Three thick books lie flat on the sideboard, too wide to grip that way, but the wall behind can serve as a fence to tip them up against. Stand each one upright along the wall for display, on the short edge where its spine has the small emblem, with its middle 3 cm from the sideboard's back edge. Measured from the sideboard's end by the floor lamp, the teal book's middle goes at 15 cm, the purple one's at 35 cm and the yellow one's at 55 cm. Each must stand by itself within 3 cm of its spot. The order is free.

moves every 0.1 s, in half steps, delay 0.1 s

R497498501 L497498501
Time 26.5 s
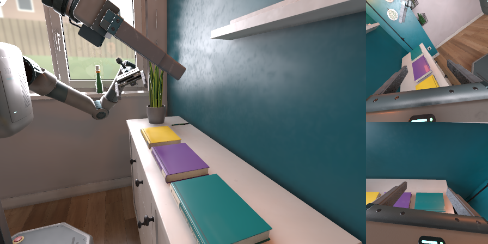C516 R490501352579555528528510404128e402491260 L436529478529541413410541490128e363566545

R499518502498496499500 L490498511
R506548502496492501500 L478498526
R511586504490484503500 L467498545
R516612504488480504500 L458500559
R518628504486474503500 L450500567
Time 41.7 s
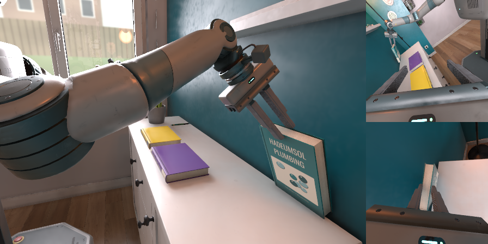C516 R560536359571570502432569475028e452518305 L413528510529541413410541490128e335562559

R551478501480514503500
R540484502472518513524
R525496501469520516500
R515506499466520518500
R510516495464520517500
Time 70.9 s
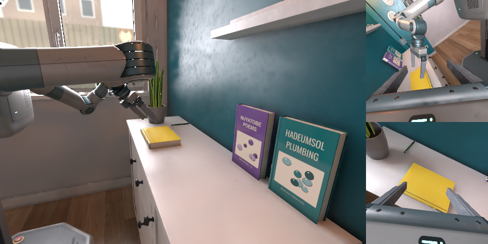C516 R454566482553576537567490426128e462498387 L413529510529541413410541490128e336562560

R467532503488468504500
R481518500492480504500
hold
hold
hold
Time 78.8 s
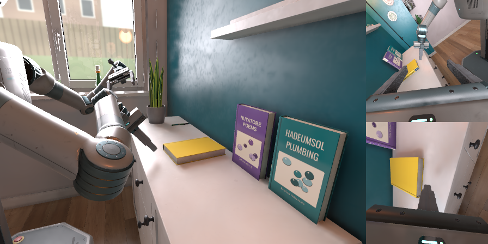C516 R468581431560577523428564472000e455550338 L413529510529541413410541490128e335562560

L499498497
hold
hold
R498500499
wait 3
R529518497
R556534497
R568534499
R559520506e498498487
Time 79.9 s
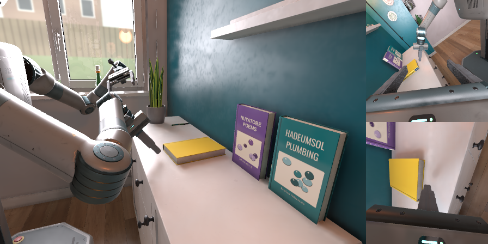C516 R476586431560577522428564472000e454551335 L413529510529541413410541490128e335562560

R548506515501500498500e505492504
R541500521e508490513
R540500525e508492518
R544498526
R546498527
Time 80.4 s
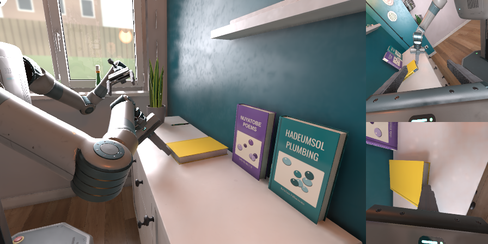C516 R485587435560577522428564472000e455549337 L413529510529541413410541490128e335562560

R544498526
R544498524
R543498524
R534498518
R523496513
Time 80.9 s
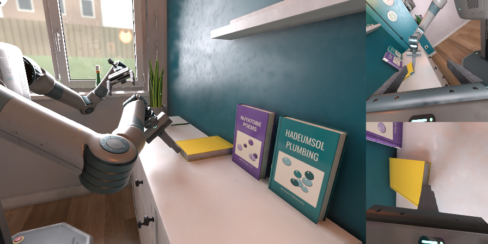C516 R494587441560577522428564472000e456549342 L413529510529541413410541490128e336562560

R514490503
R513478500e506486500
R511460498e510476501
R513440500e515464505
R515426501503502499500
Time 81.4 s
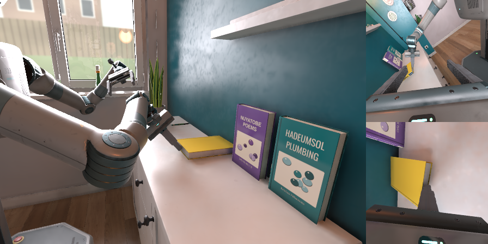C516 R494582441559578522428563472000e458545343 L413529510529541413410541490128e336562560

R520414503502502501500
R528404506499502502500
R533400508498500506514
R538400512497500508500
R546404514497502509518
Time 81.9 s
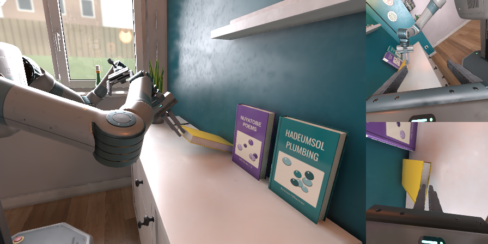C516 R497563442555581521425559471012e462534347 L413528510529541413410542490128e336562559

R550416516492504512500e520424550
R557426518485508512500e518424564
R567430522481510506500
R572434524480512501500
R574444524482512496500
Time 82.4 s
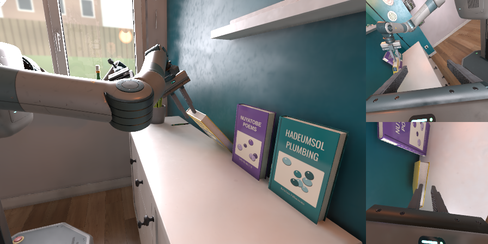C516 R508545447551586510420551469027e466517361 L413529510529541413410541490128e336562560

R570456523484510490500
R563468520492510480500
R556476516499508468500
R547486512505506462500
R543490511508504460510
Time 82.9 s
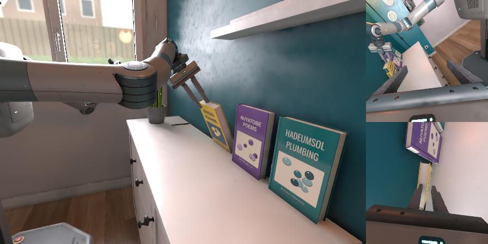C516 R521537451564577502426562472028e466511370 L413529510529541413410541490128e336562560

R545486505505504474500
R551480501499504491514
R547478500491506507500
R537484503485506518500
R522498504484506522500
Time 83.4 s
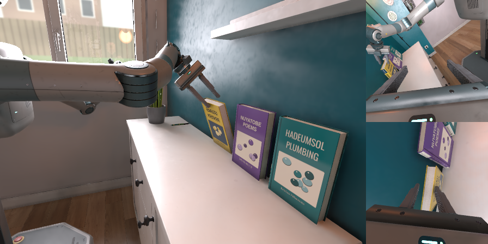C516 R531534453568573498429565473050e465508375 L413529510529541413410541490128e335562560

R512510502484506522500
R507522498484504522500
R505528498484504522503
R508532496484504520500
R507534498484504520500
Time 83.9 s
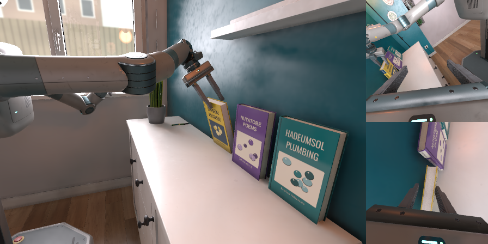C516 R534538453554583486418548469053e462503388 L413529510529541413410541490128e335562560

R507532498484504520500
R505528498484504520495
R499518496488502517500
R496510494491502514500
hold
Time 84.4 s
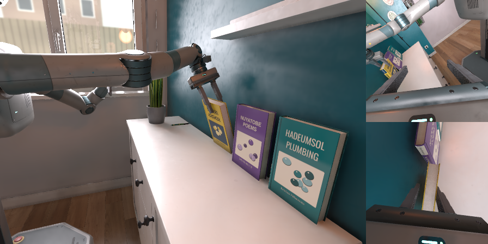C516 R535544453541588476412532467048e457500402 L413529510529541413410541490128e335562560

R495500496
hold
R497498497500500500460
R497498497500500500460
R497498497500500500466
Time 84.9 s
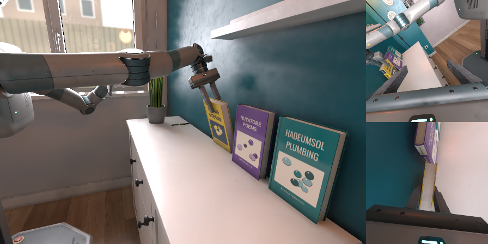C516 R534544453540588475411531466032e456500403 L413529510529541413410541490128e335562560

hold
hold
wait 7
R492486493499500502500
R486476491499500504500
R481472489497500508500
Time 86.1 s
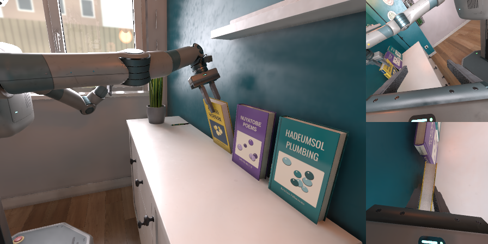C516 R534544453539589474411529466032e456499403 L413529510529541413409541490128e335562560

R478474490497500508500
R479484493497500508500
R484490492498500506500
R489498494
R493504495
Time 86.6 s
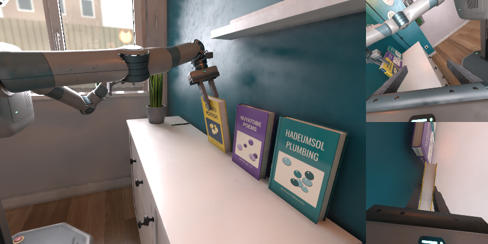C516 R530542452533590472409523466032e455497405 L413529510529541413410541490128e335562560

R495506496
R498508495501500498510
R498504495501500498508
hold
hold
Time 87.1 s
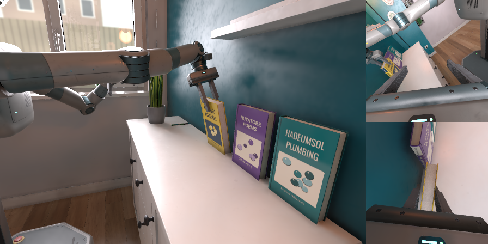C516 R530543451534590472409524466040e456499403 L413528510529541413410541490128e335562560

R501500498502500501505
R510490501503500497500
R520480505503500491505
R527472508505500485500
R529470508506500483500
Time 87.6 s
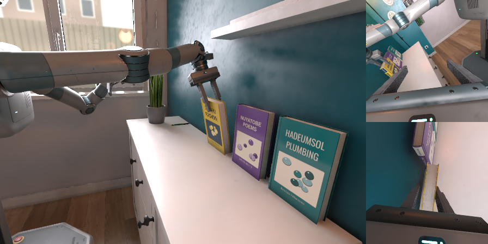C516 R533541452537589474410528466046e455497405 L413529510529541413410541490128e335562560

R529472508508500484500
R529474508506500483500
R525478507505500485500
R521480506505500487500
R514484503
